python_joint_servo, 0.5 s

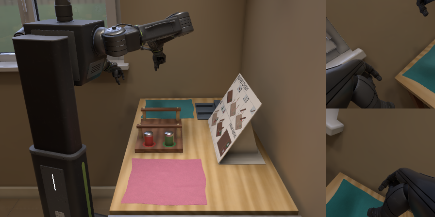R joints 103 43 -119 98 62 -45 65, 598 -176 244, -1 3 -100, 99 12 -1, 25, tips 13 13 105, 13 65 105, 5 37 62, -8 34 55, -18 33 50. L joints 21 13 -37 109 1 -73 48, 533 25 171, 18 -26 -95, -98 -4 -17, 33, tips 13 -8 105, 13 -71 105, 6 -37 62, -8 -34 55, -18 -33 50. Torso joints 827. Base. Camera -1010 -789 700, 87 32 -38, 33 -94 -2
right.servo_j([1.789, 0.746, -2.081, 1.710, 1.081, -0.787, 1.134])
right.gripper.move(0.025)
right.move_thumb(0.013, 0.013, 0.105)
right.move_index(0.013, 0.065, 0.105)
right.move_middle(0.005, 0.037, 0.062)
right.move_ring(-0.008, 0.034, 0.055)
right.move_little(-0.018, 0.033, 0.050)
left.servo_j([0.366, 0.219, -0.641, 1.900, 0.023, -1.277, 0.846])
left.gripper.move(0.033)
left.move_thumb(0.013, -0.008, 0.105)
left.move_index(0.013, -0.071, 0.105)
left.move_middle(0.006, -0.037, 0.062)
left.move_ring(-0.008, -0.034, 0.055)
left.move_little(-0.018, -0.033, 0.050)
torso.move(0.827)
base.move(0.000, 0.000, 0.000)

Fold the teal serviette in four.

right.servo_j([1.608, 0.878, -2.165, 1.375, 1.450, -0.397, 0.469])
right.gripper.move(0.033)
right.move_thumb(0.013, 0.008, 0.105)
right.move_index(0.012, 0.071, 0.105)
right.move_ring(-0.008, 0.034, 0.056)
left.servo_j([0.569, -0.023, -0.887, 1.428, -0.061, -1.211, 1.115])
left.move_thumb(0.013, -0.009, 0.104)
left.move_index(0.013, -0.070, 0.105)
left.move_ring(-0.009, -0.034, 0.056)
left.move_little(-0.018, -0.033, 0.051)
